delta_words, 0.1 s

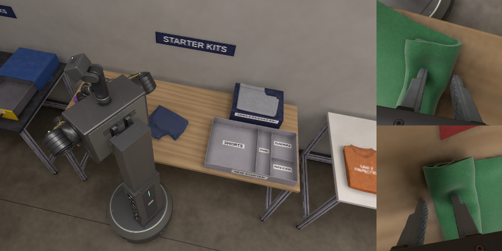R -627 1655 1242, 22 98 -5, 96 -22 -19, 33. L -660 1655 1076, 22 97 -4, -96 23 19, 33. Base. Camera 1681, 4 81 58, 100 -5 0

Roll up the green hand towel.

R right 1 down 2 tipaway 0 L right 1 down 1 tipaway 0 close 1 B500500500
